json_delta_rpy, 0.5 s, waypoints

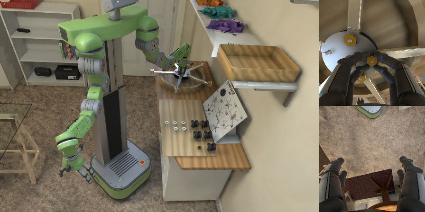R 325 -510 976, 0 0 -100, 86 52 0, 126, tips 18 -74 147, 18 74 147, -18 74 147, -18 -74 147. L 9 736 877, 0 0 -100, 32 -95 0, 9, tips 18 12 147, 18 -12 147, -18 -12 147, -18 12 146. Base. Camera 985 -735 1978, -48 59 -65, 73 68 7

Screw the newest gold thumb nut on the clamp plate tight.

{"right": {"position": {"x": 0.1, "y": 0.1, "z": 0.0}}, "left": {"position": {"x": 0.5, "y": -0.2, "z": -3.9}, "rotation": {"roll": -0.1, "pitch": 0.1, "yaw": 6.5}, "grip": 0.00, "thumb": {"thumb_x": 0.0, "thumb_y": -7.8, "thumb_z": 0.0}, "index": {"index_x": 0.0, "index_y": 8.5, "index_z": -0.9}, "middle": {"middle_x": 0.0, "middle_y": 9.0, "middle_z": -0.9}, "ring": {"ring_x": 0.0, "ring_y": -7.7, "ring_z": -0.8}}}
